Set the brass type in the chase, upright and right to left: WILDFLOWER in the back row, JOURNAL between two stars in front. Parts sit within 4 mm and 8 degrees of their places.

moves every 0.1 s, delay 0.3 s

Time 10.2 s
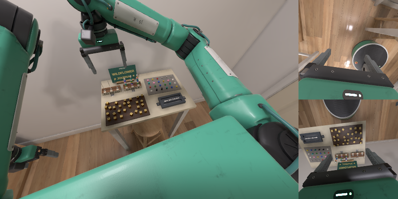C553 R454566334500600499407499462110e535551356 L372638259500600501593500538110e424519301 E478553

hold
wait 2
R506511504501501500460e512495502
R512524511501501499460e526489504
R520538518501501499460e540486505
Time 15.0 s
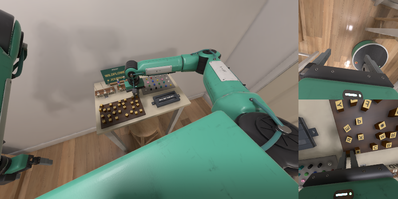C553 R474637358500600501405500468013e567573358 L371637253499600501591500541110e421519298 E476553

R500483499
R500477499e499486502
R504478500500506500500
R513484501500518500500
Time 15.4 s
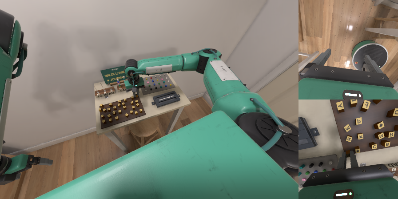C553 R475635358500600500405500468013e567572358 L371637253499600501591500541110e421519298 E476553

R523490501500532500500
R532491502501543500500
R537492502501550500500
R538495503500553500500
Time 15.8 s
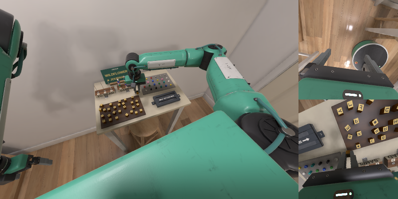C553 R478627358500600500401500485013e570567358 L371637253500600501591500541110e421518298 E476553

R538497503500554500500
R537499503500553500500e533498487
R537499503500553500500
R537499502501553500500
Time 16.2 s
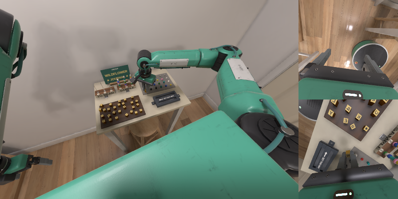C553 R493625360500600500415500553013e584567355 L370637253499600501591500541110e421518298 E476553

R537499502501553500500
R538499503501553500500
R537499502500553500500
R537499502500553500500e528494480
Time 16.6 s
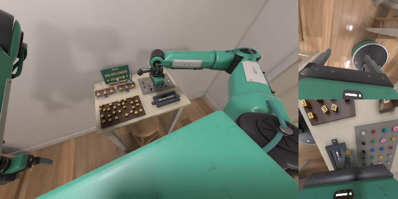C553 R508625361500600500477500597013e599567348 L370637253499600501591500541110e420519298 E476553

R537499503500553500500
R538501503501553499500
R534503502500548499500
R526501501500539500500
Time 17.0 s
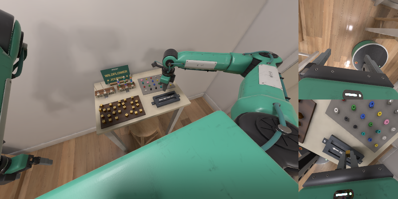C553 R526625363500600500559500581013e616565337 L370637253499600501591500541110e420519298 E476553

R517502501500526500500
R507505500501512500500
R501506499
hold
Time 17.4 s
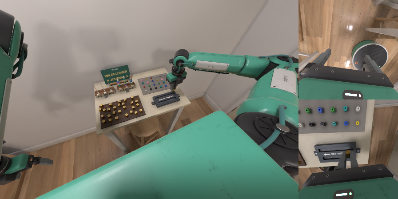C553 R538626364500600500593500537013e624565330 L370637253499600501591500541110e420519298 E476553

hold
hold
hold
hold
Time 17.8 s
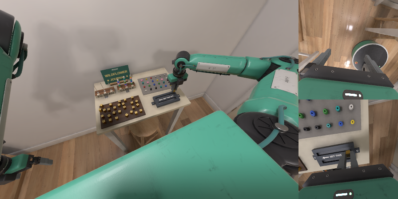C553 R538628364500600500594500534013e624565329 L370637253499600501591500541110e420519298 E476553

hold
R499498499
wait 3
R500508499
R501517499
R501518499
R500512499
R500509499
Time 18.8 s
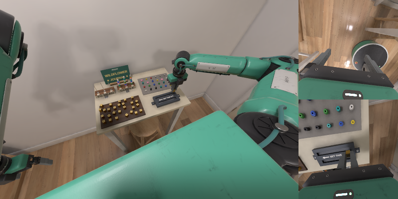C553 R538629364500600500594500534013e624566329 L370637253499600501591500541110e420519298 E476553

R501507499
R502504500
R502502500
R501500499
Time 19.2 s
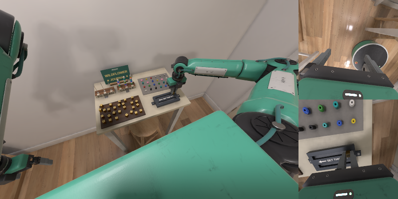C553 R538636364500600500594500534013e624567330 L370637253499600501591500541110e420519298 E476553

hold
hold
R500499499500500500510
R500499499500500500507
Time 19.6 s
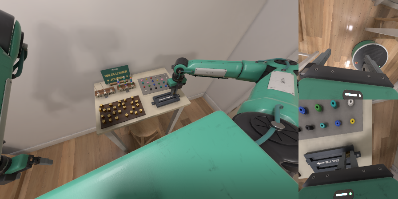C553 R539637365500600501594500534013e624568329 L370637253499600501591500541110e420519298 E476553

hold
hold
R499497499
R499488499
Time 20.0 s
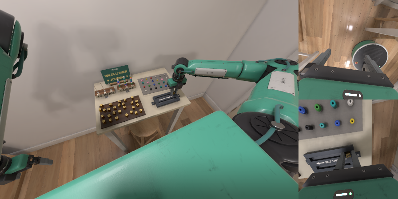C553 R539637365500600500594500534020e624568329 L370637253499600501591500541110e420519298 E476553

R497479498500499500500
R488479492500496500500
R476484485500492500500e484499515
R462488478500488499500e475500524
R452488473500485500500e465501530
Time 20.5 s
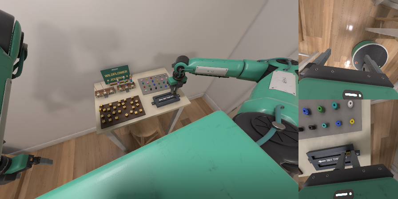C553 R539633365500600500594500535020e624567329 L370637253499600501591500541110e420519298 E476553

R447492470500484500500
R448497470500484500500
R448499469500483500500
R447499469500483500500
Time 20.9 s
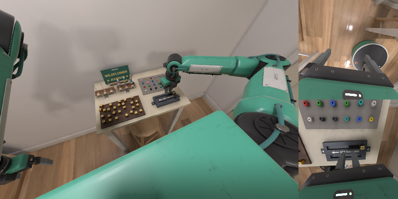C553 R522627355500600500586500552020e611567341 L370637253499600501591500541110e420519298 E476553

R447499469500484500500
R447500469500484500500e441505523
R448500470500483501500
R447499470500483501500
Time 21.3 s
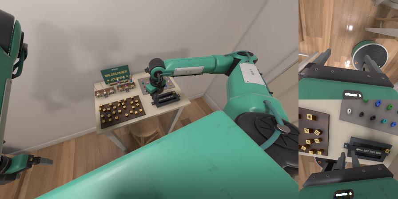C553 R503627344501600501573499569020e595570350 L370637253499600501591500541110e420519298 E476553

R448501470500484500500
R449503470500484500500
R458503475500486500500
R468503481500490501500
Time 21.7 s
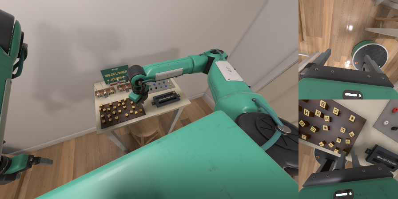C553 R481627332500600501554499584020e570572358 L370637253499600501591500541110e421519298 E476553

R483505490500495501500
R495508496
R501506499
hold
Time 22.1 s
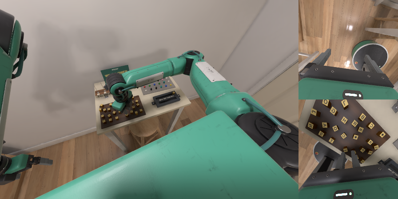C553 R463629321501600501537499593020e548575359 L371638253500600501591500541110e421519298 E476553

hold
hold
hold
hold
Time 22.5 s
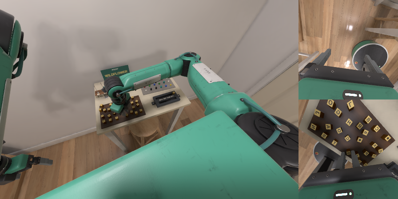C553 R462631320500600501536499593020e546576358 L371637253499600501591500541110e421519298 E476553

R501500500
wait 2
R501499499
hold
R501500499
R500503499500499500500
R500507499
R500510499
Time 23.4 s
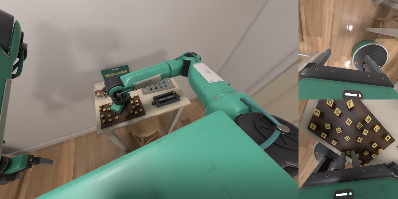C553 R462631321500600501536499593020e546576358 L371637253499600501591500541110e421519298 E476553

R500511499
R500509499
R500506499
hold
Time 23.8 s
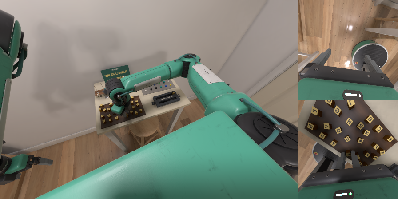C553 R462635321500600501535499594020e546578358 L371637253499600501591500541110e421519298 E476553

hold
R501499500
hold
R501499500500500500480
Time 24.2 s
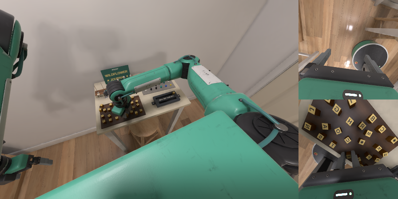C553 R462637320500600500535499594020e546580358 L371637253499600501591500541110e421519298 E476553

R500499499
hold
hold
R501498499
R501494499e499494501
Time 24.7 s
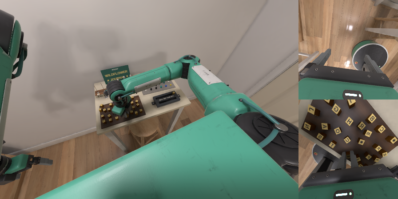C553 R462637321500600500535500594013e546579358 L371637253499600501591500541110e421519298 E476553

R500487500
R500480500
R503477500
R513481506500496500500
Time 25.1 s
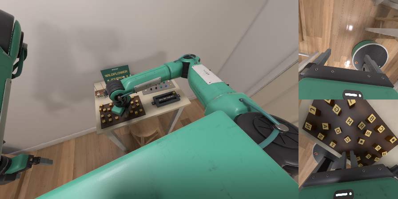C553 R462636321500600500535499594013e546579358 L371637253499600501591500541110e421519298 E476553

R527489514500492500500
R542493524500489500500
R553495529500486500500
R558496531499484499500
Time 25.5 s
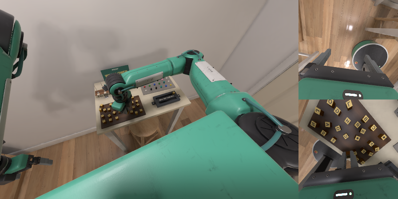C553 R465628323500600500531499595013e548574359 L371638253500600501591500541110e421519298 E476553

R558498532500484499500
R557499532500484499500
R557499532500484500500e563489476
R557499532500484500500
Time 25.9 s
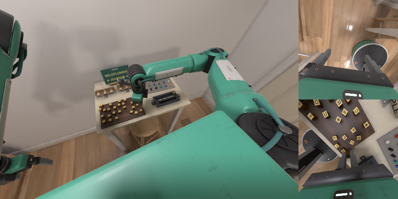C553 R486626335500600500511500599013e573571357 L370637253499600501591500541110e420519298 E476553

R557499532500484499500
R557500532500484499500
R554501530500485499500
R547502525500487500500
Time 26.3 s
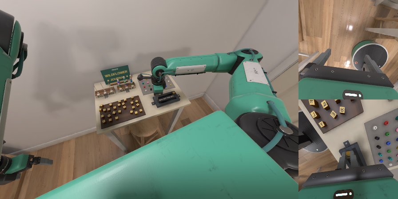C553 R510627349500600500488500599013e600567348 L370638253499600501591500541110e420519298 E476553

R534502519500490500500
R519504510500494499500
R506506503
R500505499
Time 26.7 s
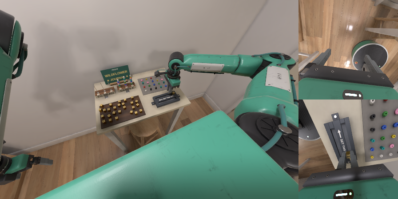C553 R531627361500600500469500595013e618565335 L370637253499600501591500541110e420519298 E476553

hold
hold
hold
hold
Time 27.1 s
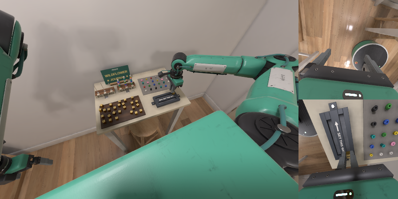C553 R534630363501600500466500594013e621565332 L370638253499600501591500541110e420519298 E476553

hold
R498498498
hold
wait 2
R499506499
